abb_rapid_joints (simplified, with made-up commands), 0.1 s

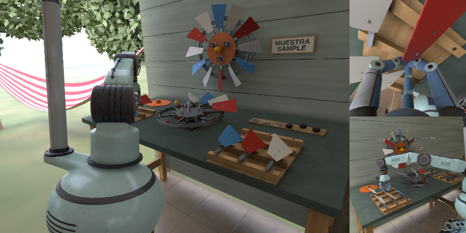R joints -36 62 30 -1 85 138, 514 417 61, -12 3 -99, -21 -98 0, 4, tips 0 -17 146, 5 5 144, -5 4 146. Torso joints 200. Base. Camera -488 -470 390, 82 48 -31, 49 -87 -6
MoveAbsJ [-36.2,61.6,29.5,-0.7,85.3,138.5], v10, fine, tool0;
g_MoveTo 4.2;
Set_thumb [0.0,-17.2,145.6];
Set_index [4.8,4.6,144.4];
Set_middle [-4.9,4.3,145.6];
Set_torso [200.0];
Set_base [0.0,0.0,0.0];

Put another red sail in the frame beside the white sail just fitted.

MoveAbsJ [-36.5,61.3,24.8,-0.8,90.2,138.7], v200, fine, tool0;
g_MoveTo 34.2;
Set_thumb [0.0,12.3,126.8];
Set_index [-26.5,-15.7,112.7];
Set_middle [27.9,-15.9,110.8];
